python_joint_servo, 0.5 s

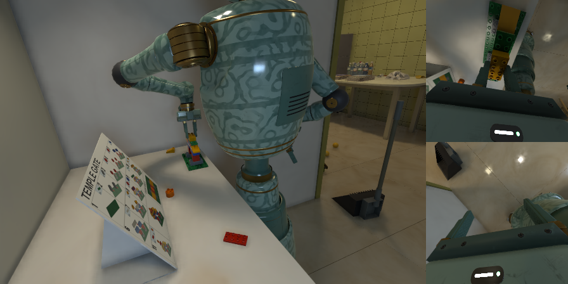R joints -44 9 0 118 134 111 113, 26 -335 732, -34 -30 -89, -62 78 -3, 110. L joints 83 21 -110 106 109 -91 91, 334 78 899, -16 9 -98, -41 -91 -2, 30. Torso joints 395. Base. Camera -492 624 1240, 72 -59 -37, -66 -75 -8
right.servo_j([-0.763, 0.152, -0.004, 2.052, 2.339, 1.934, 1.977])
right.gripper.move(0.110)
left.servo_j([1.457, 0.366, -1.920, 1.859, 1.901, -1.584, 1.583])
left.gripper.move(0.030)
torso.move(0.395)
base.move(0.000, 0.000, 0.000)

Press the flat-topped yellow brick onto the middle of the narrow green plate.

right.servo_j([-0.760, 0.154, -0.005, 2.053, 2.337, 1.941, 1.973])
left.servo_j([1.423, 0.360, -1.927, 1.827, 1.866, -1.567, 1.561])
left.gripper.move(0.021)
